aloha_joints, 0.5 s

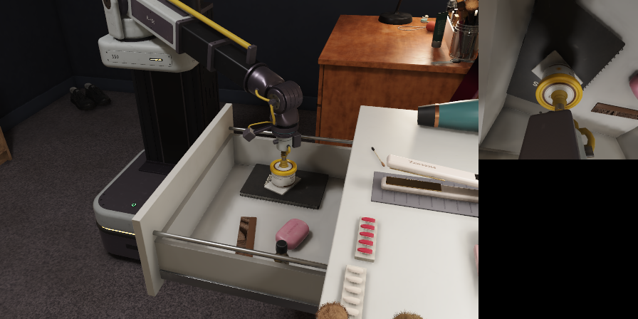R joints -58 78 119 119 0 -78 -74, 420 598 72, 0 0 -100, 74 67 0, 0. Torso joints 509. Camera 1360 806 687, -80 -28 -53, -31 95 -4
[-1.017, 1.367, 0.119, 0.119, 0.001, -1.365, -1.288, 0.00, 0.509]

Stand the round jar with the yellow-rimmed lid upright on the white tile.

[-1.017, 1.372, 0.118, 0.118, 0.001, -1.371, -1.288, 1.00, 0.509]
